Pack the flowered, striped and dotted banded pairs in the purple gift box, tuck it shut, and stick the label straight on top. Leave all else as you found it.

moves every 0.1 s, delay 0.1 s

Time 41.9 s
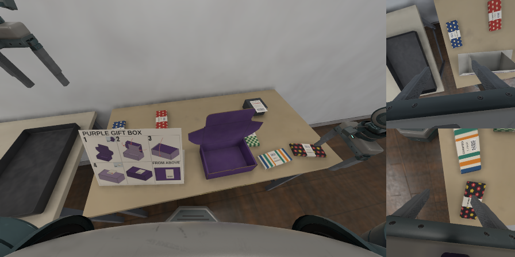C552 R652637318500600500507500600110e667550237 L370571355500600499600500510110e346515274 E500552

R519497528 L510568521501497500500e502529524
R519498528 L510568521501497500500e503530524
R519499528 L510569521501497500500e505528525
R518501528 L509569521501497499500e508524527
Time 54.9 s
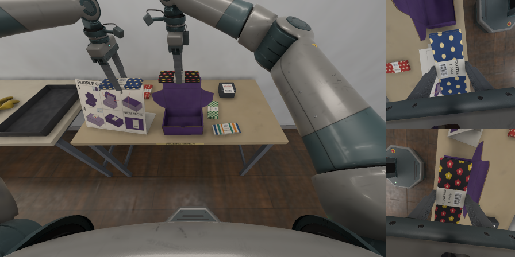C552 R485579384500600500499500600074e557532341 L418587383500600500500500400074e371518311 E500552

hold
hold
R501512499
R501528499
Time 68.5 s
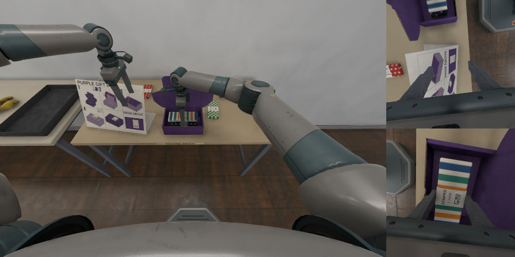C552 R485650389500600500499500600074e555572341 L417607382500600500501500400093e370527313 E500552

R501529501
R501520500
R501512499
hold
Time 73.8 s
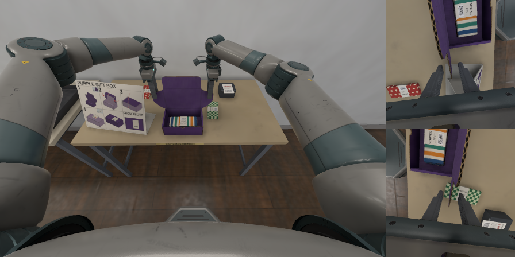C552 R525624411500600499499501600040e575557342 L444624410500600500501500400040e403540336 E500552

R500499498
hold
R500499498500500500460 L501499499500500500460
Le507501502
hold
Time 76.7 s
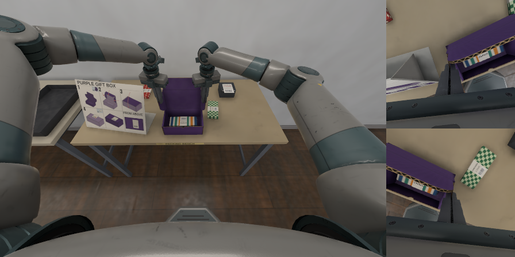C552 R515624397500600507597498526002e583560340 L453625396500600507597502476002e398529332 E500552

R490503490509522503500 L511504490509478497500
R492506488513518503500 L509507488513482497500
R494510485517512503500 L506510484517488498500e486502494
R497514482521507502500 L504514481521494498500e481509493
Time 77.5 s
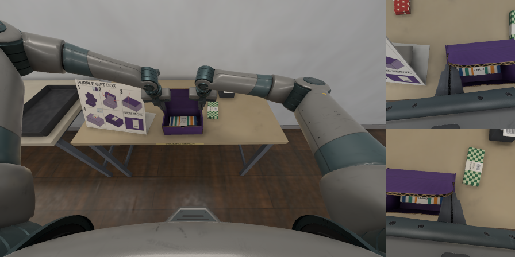C552 R511631389500591541600502495002e593568337 L457631388499591541600498507002e390529328 E500552

R501517487521497499500 L501518487520503501500e486544499
R501513490516498499500 L501513490515503501500e488542498
R500507494509498499500
L501503497
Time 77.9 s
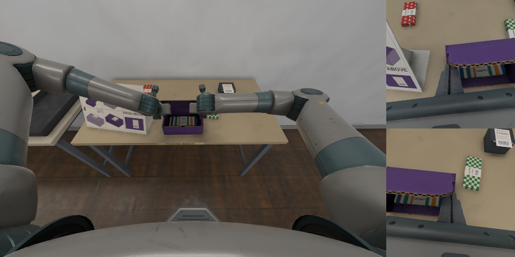C552 R512637385499579562600503498002e596575334 L457637384499578562600498504002e386541328 E500552

hold
hold
hold
R499499499500500500516
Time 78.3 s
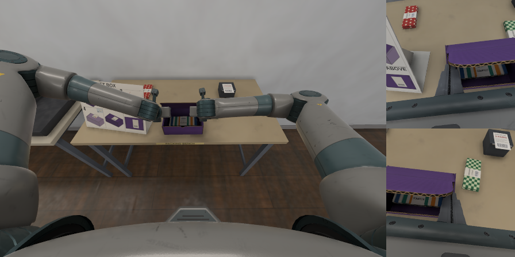C552 R512637385499577564600502499002e596576334 L457637384499576565600498504002e385544327 E500552

hold
hold
hold
R501499500501500500500 L500500499500500500500
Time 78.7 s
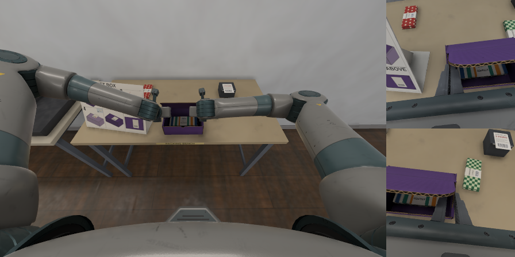C552 R512637385499577564600502499018e596577334 L457637384499576565600498503002e385544328 E500552

R501500501504500500500
R501502502509500500500e499506498
R501504504515500499500
R501505506520500499500
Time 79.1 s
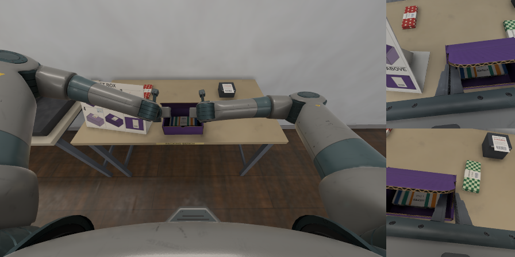C552 R512638385499573568600502499018e596578333 L457638384499576565600498503002e385544328 E500552

R500506507523500500500
R500506507525500500500e493527493
R500506507525500500500e491527493
R500505507525501500500e489527493
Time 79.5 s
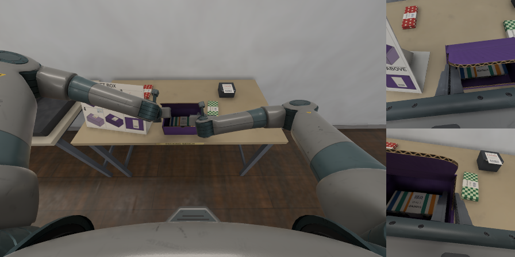C552 R512640388500554584600502499018e595585332 L457638384499576565600498503002e385544328 E500552

R500506507525501500500e488529492
R500505506525500500500e488528492
R500505505521500500500
R500503503517500500500
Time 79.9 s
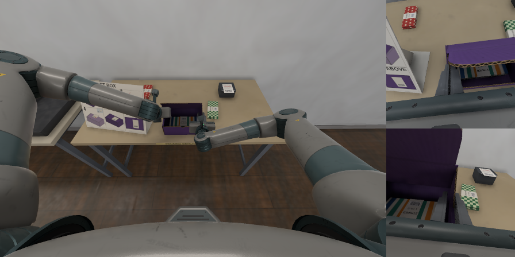C552 R512643391501529596600502499018e591593329 L457638384499576565600498503002e385544328 E500552

R500501502
hold
hold
R500499499501500500500
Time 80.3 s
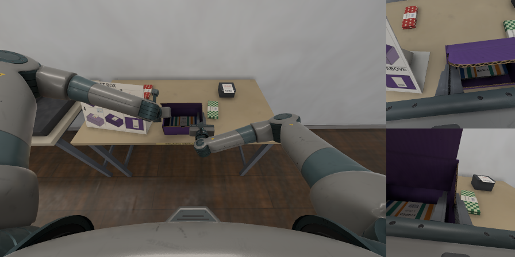C552 R512643392501518598600502499018e589598328 L457638384499576565600498503002e385544328 E500552

hold
hold
hold
R501499499500500500482
hold
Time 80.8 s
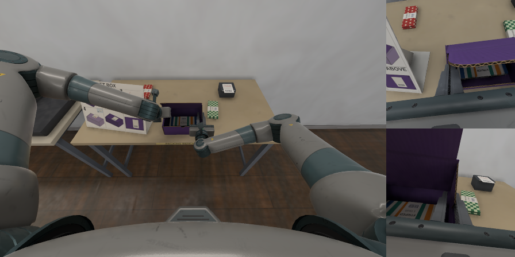C552 R512643392501517598600502499018e589599328 L457638384499576565600498503002e385544328 E500552

hold
R499499499
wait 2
L501499499500500500540
L501499499500500500540
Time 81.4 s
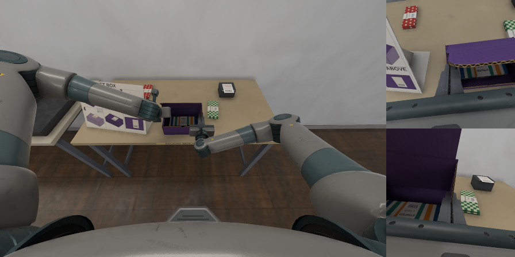C552 R512643392501517598600502498002e589599328 L457638384499576565600498503002e385544328 E500552

L501499499500500500540
L501499499500500500519
hold
hold
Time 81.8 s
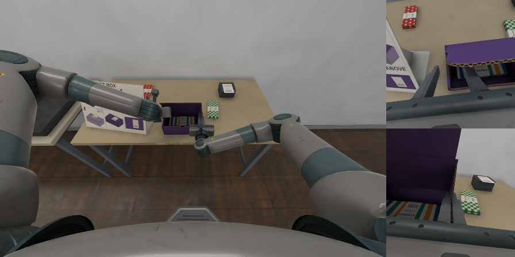C552 R512643392501518598600502499002e589598328 L457638384499576565600498503061e385544328 E500552

L500494495
L500485488
L500476480499501500500
L501470475
L501469473498505502500e492475492
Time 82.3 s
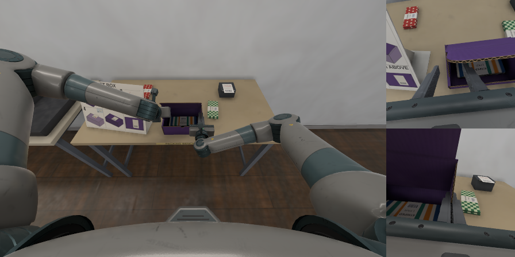C552 R512643391501518598600502499002e589598327 L457634381499576565600498503061e384542327 E500552

L502470474496511504500e490469489
L502472475494517507500e490464487
L502473475492521508500e490461484
L502472476492523508500
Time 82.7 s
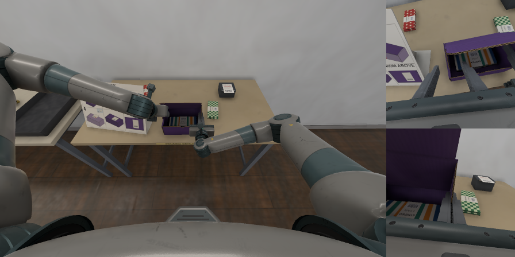C552 R512643392501517598600502499002e589599328 L457625373503579562600501493061e380533323 E500552

L503470478491523508500e487469481
L504469480491523508500e487473481
L505467483491523508500
L507467488492523508500
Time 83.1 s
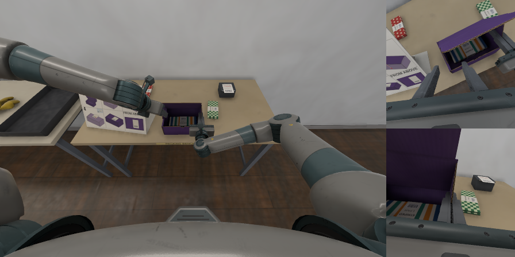C552 R512643392501517598600502499002e589599328 L458616366510585552594509468061e376522317 E500552

L510466493492523508500
L514468499492524509500
L517471505492524509500
L520475510492524509500
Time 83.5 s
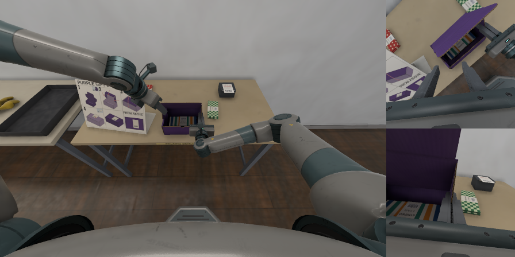C552 R512643392501517598600502499002e589599328 L460605364514590541582513444061e376511313 E500552

L523480514491523508500
L524485517491523508500
L525491519492523508500
L525495520492524508500
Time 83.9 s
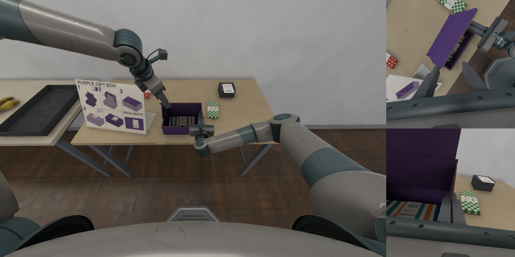C552 R512643392501517598600502499002e589599328 L467599368514595528563513424061e384506316 E500552

L525500520492524508500e539508527
L524503520492524508500
L523507520492523508500
L523509520493523508500
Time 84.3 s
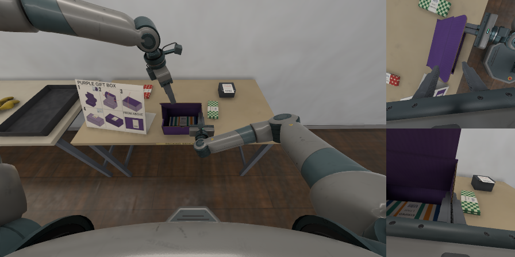C552 R512643391501518598600502499002e589599327 L474598375511598516540510409061e396508324 E500552

L522512520493523508500
L520514519493522508500
L517517517494520507500
L512520510495515506500
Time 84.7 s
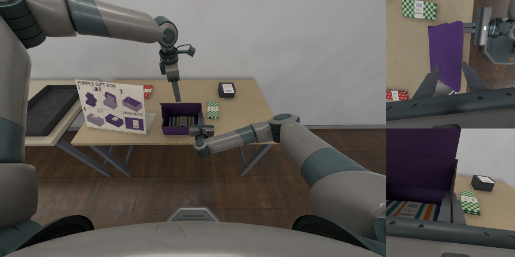C552 R512644391501518598600502499002e589599327 L481602382505600505514504401061e410514332 E500552

L507523500e519517510
L503526492e508514506
R500499499500500500500 L500528487e501512504
L500531488501501500500e499515504
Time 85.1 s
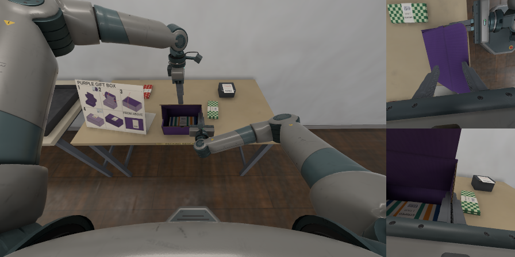C552 R512644391501517599600502499002e589599327 L484609383500600499501499400061e417519336 E500552

L499533491e498517504
L499532496505500500500e499513503
L499526500511500500500
L499521504517499500500
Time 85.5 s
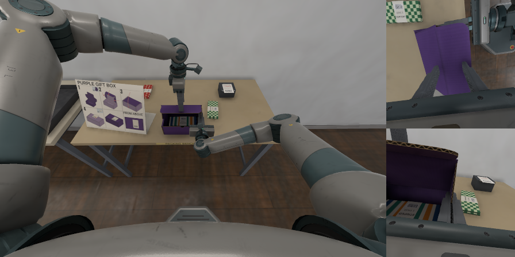C552 R512643392501517599600501499002e589599328 L485618380500600500500500400061e417523337 E500552

L499518507520500500500
L500517509516500500500
L500516511507500500500
L500515512498500500500
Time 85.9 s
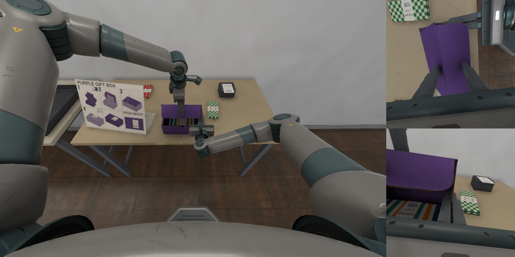C552 R512643392501517599600501498002e589599328 L484625382500598518501518402061e415522337 E500552

L500513512490500500500
L500512511486500499500e513526509
L500512510485499499500
L500510509488499499500
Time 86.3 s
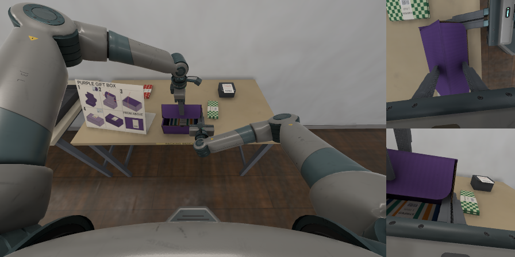C552 R512643392502518598600501498002e588598328 L485629386499599511500511401062e418527339 E500552

hold
L500505502
hold
L499502499500500500497
